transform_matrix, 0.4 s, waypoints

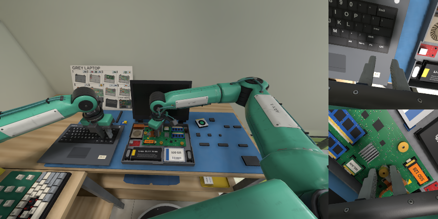R 502 -75 841, 0 0 -100, -73 68 0, 25. L 500 178 897, -1 -1 -100, -25 -97 1, 28. Base. Camera 137 -18 1333, 73 -17 -66, -23 -97 0
right matrix: -0.682 -0.731 0.003 0.502 -0.731 0.682 0.001 -0.075 -0.003 -0.001 -1.000 0.841; gripper: 0.025
left matrix: 0.967 -0.255 -0.006 0.500 -0.255 -0.967 -0.009 0.178 -0.004 0.010 -1.000 0.897; gripper: 0.028
base: 0.000 0.000 0.000

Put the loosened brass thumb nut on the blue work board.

right matrix: -0.990 0.143 0.005 0.502 0.143 0.990 0.006 -0.075 -0.004 0.007 -1.000 0.841
left matrix: 0.967 -0.255 -0.007 0.500 -0.255 -0.967 -0.011 0.178 -0.004 0.012 -1.000 0.897
